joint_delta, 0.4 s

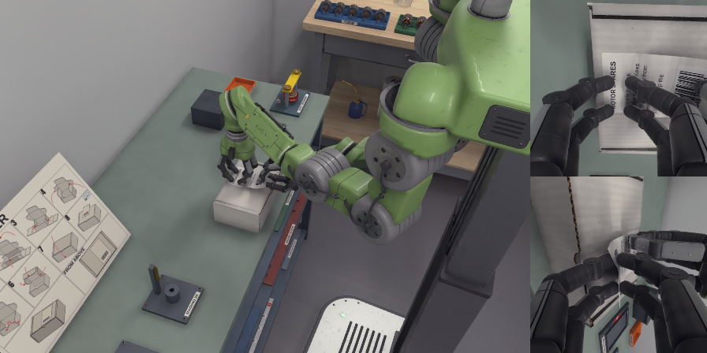R joints -44 -51 52 96 -20 -65 66, 438 -23 961, 81 9 -58, 57 7 82, 1, tips 18 -11 145, 18 6 145, -18 7 146, -18 -7 145. L joints -25 3 66 31 42 -122 72, 521 -9 945, 1 0 -100, -100 -8 -1, 10, tips 19 14 147, 18 -12 146, -18 -12 146, -18 14 146. Torso joints 793. Base. Camera 56 866 1921, 28 -65 -70, -91 -42 2

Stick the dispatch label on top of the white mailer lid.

R500499501501500499500499t500500500i500501500m500498500r499502499 L491508510486509485517502t500500500i500499501m500498501r500499500 B500500500
